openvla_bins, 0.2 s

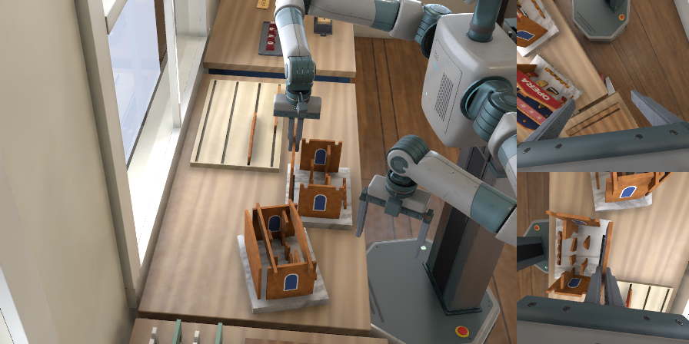R 104 -75 1850, -3 75 66, -100 -8 4, 7. L 304 162 1487, -3 76 65, 89 32 -33, 128. Base. Camera 1343, 3 -76 -65

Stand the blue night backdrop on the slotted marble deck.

129 137 133 128 128 128 0 128 128 128 128 128 128 255 128 128 128
